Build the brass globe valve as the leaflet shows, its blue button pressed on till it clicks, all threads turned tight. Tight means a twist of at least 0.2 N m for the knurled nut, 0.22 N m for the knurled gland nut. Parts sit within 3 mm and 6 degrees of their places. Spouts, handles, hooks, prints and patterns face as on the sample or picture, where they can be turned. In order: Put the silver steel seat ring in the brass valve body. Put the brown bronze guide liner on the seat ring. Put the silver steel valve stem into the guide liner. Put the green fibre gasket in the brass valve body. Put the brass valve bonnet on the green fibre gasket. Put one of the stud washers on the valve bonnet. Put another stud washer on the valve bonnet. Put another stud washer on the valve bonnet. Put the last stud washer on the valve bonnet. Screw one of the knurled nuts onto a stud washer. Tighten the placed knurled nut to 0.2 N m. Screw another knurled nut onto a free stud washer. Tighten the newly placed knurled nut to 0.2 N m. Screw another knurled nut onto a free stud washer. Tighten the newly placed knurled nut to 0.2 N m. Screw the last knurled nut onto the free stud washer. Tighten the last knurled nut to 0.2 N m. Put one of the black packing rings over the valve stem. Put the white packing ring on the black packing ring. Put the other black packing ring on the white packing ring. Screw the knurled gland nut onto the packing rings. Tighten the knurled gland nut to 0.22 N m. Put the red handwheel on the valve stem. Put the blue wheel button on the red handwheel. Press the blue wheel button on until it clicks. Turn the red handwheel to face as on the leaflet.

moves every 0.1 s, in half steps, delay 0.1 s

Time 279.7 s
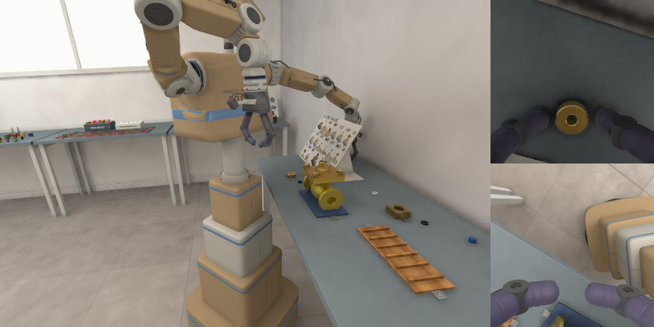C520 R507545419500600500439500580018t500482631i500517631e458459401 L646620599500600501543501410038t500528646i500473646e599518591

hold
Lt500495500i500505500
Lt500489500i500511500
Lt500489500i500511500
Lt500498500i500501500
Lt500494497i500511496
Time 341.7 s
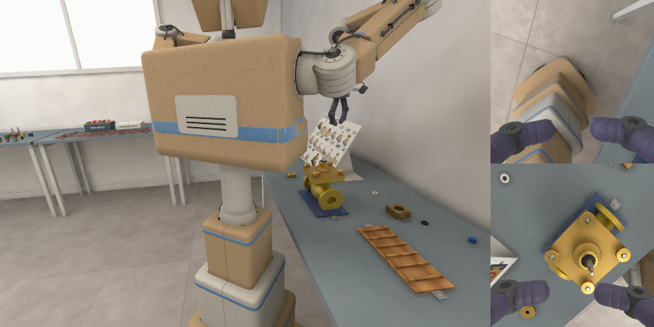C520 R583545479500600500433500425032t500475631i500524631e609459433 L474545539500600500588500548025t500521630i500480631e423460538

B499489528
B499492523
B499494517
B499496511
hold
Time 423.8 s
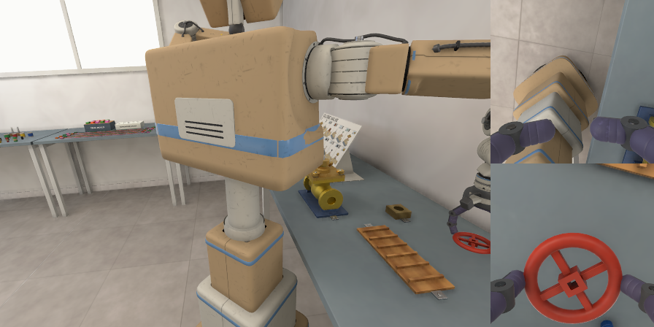C520 R642605390501600500469500595076t500454646i500546646e620503351 L497545521500600500595500532025t500521630i500480631e445459528

R437450577500484502500
R437450575500484502500
R437452575500484502500
R437452575500484502500e515476566
R437452573500486500500
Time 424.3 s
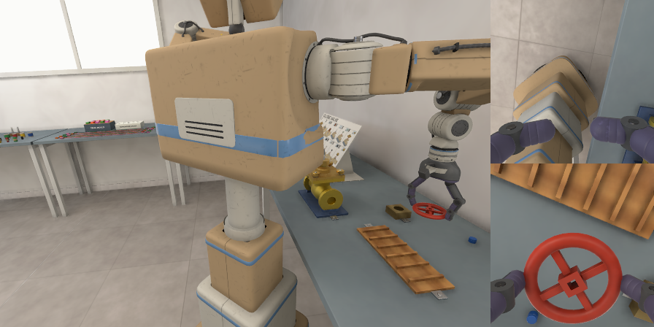C520 R628593409500600500456500590076t500454646i500546646e623500361 L497545521500600500595500532025t500521630i500480631e445459528

R437452575500484500500e509470580
R437452577500484502500e505460585
R437452573500484502500e496448588
R437450573500484500500e488450591
R437450575500484500500e480450592
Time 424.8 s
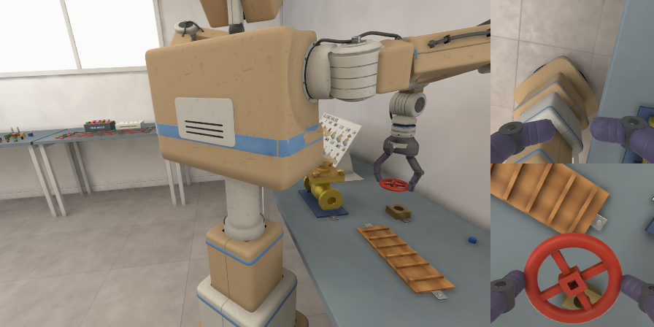C520 R610580431501600500442501582076t500454646i500546646e625490382 L497545521500600500595500532025t500521630i500480631e445459528

R437452575502484502500e472452585
R437450575502484502500e464454585
R437450575500484502500
R439452574500484500500
R437454573502484500500e446458572
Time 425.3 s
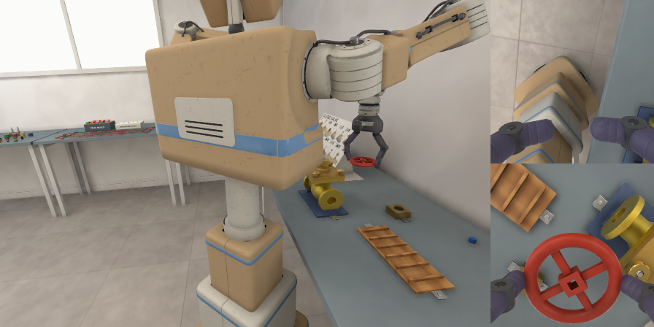C520 R596569449500600499432501573076t500454646i500546646e617478405 L497545521500600500595500532025t500521630i500480631e445459528

R437452573502484500500e438452568
R439450574500484500500
R442454570500484502500
R444458566502486502500
R454474553502488500500
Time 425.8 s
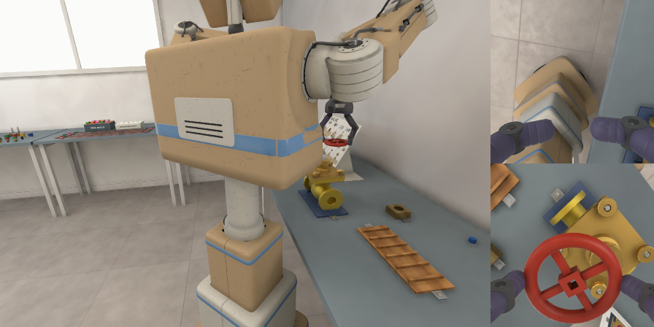C520 R578556471500600499421501561076t500454646i500546646e601468423 L497545522500600500595500532025t500521630i500480631e445459528

R466492538502490500500
R482510520502494500500
R493520505502496500500
R500516500
hold
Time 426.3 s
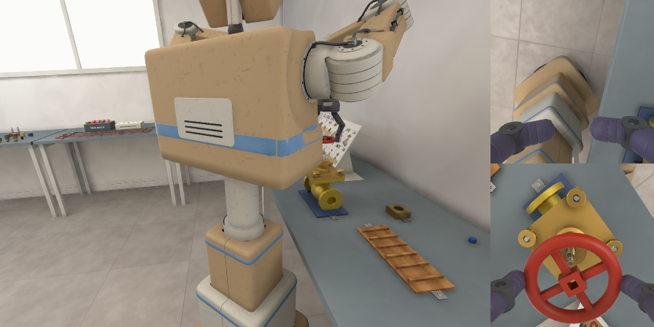C520 R572557479500600500417500556076t500454646i500546646e593469431 L497545522500600500595500532025t500521630i500480631e445459528

R500498496
hold
hold
hold
R501498494
R503498492
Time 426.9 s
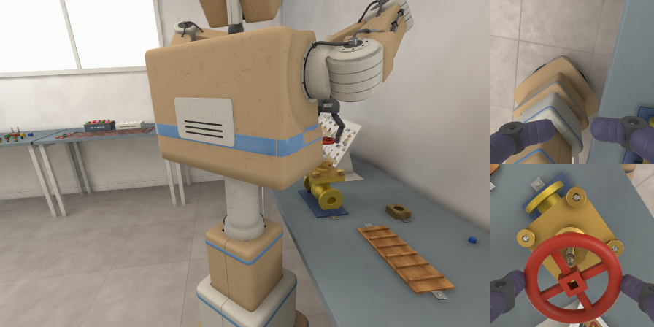C520 R572558479500600500417500556076t500454646i500546646e593470432 L497545522500600500595500532025t500521630i500480631e445459528

hold
R503498494
hold
hold
R500510496500496500500
R498520496500492502500
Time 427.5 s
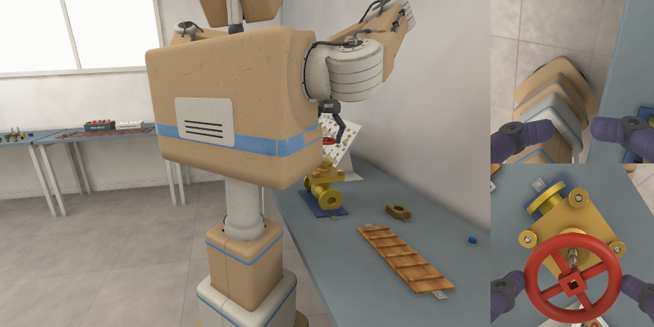C520 R573558479500600500417500556076t500454646i500546646e594470431 L497545522500600500595500532025t500521630i500480631e445459528

R498524496502490502500
R501520494502492500500
R501512494
R500502496500498500500
hold
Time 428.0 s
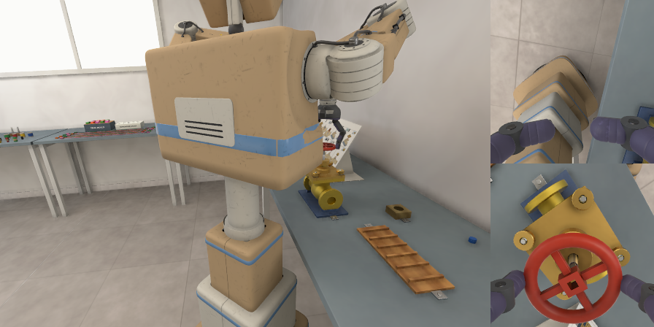C520 R573563478499600501414499551076t500454646i500546646e595473432 L497545522500600500595500532025t500521630i500480631e445459528

hold
R498504496
R498510496
R498512496e498504504
R500510496
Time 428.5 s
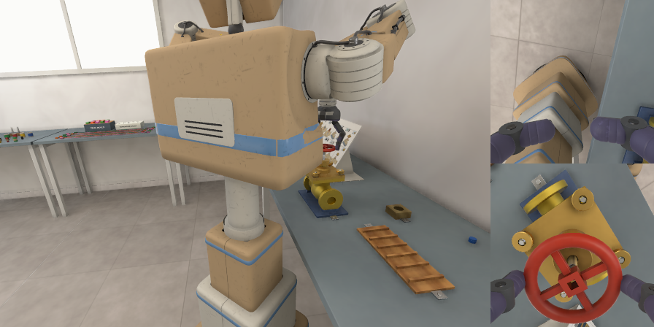C520 R573564478499600500414499550076t500454646i500546646e595474432 L497545522500600500595500532025t500521630i500480631e445459528

R500510496
R500510496
R500512496
R498512496
R498508496
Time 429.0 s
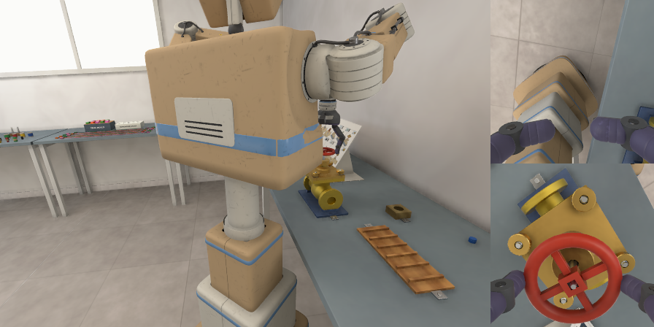C520 R573568478499600500414499550076t500454646i500546646e595475433 L497545522500600500595500532025t500521630i500480631e445459528

hold
hold
R500498496500484500500
R500498496500468500500
R500498496500460500500
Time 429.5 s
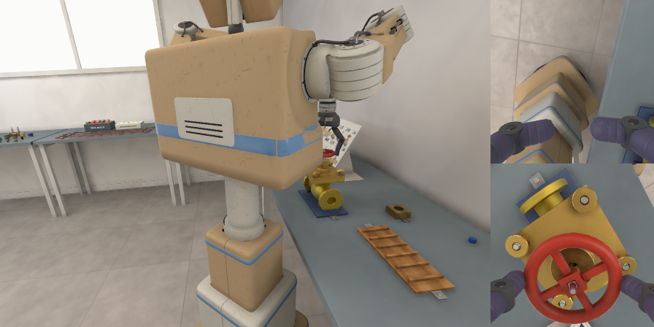C520 R572569478499600501413499549076t500454646i500546646e595476433 L497545522500600500595500532025t500521630i500480631e445459528

R500498496500464500500
R500498496500478500500
hold
R500498496502508500500
R500498496502522500500
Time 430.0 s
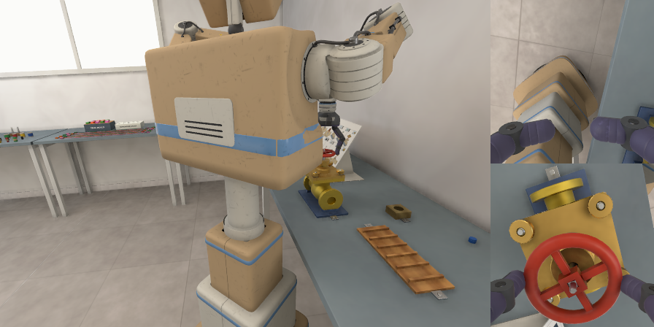C520 R573569478499600500403499524076t500454646i500546646e594475433 L497545522500600500595500532025t500521630i500480631e445459528

R500498496500526500500
R500498496500524500500
R498498496500516500500
hold
hold
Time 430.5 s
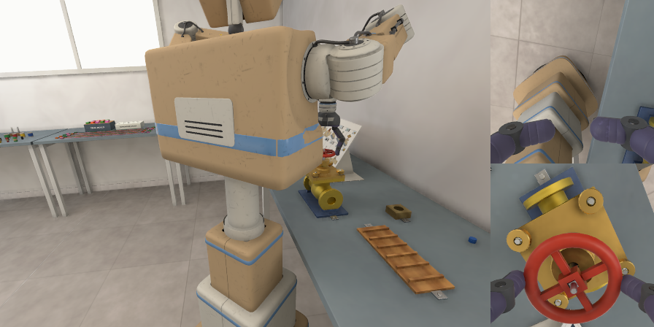C520 R573569478499600501409499541076t500454646i500546646e595476433 L497545522500600500595500532025t500521630i500480631e445459528

R500500496t500522497i500465493
Rt500508500i500488500
Rt500499500i500501500
Rt500497500i500503500
Rt500495500i500504500
R500498498t500492500i500507500
Rt500494500
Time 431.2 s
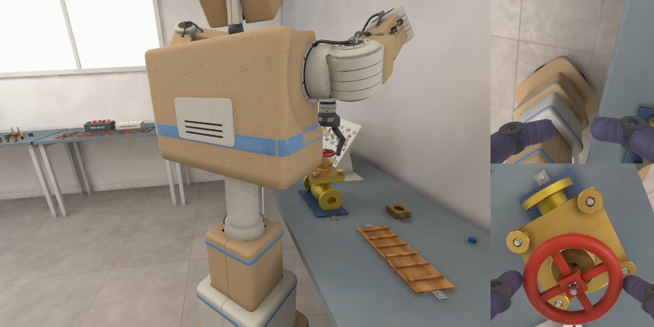C520 R573570478499600501409499542085t500449646i500550647e595476433 L497545522500600500595500532025t500521630i500480631e445459528

Rt500497500i500503500
hold
Rt500501500i500499500
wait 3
R500480496
R503460494
R509440489e500460480
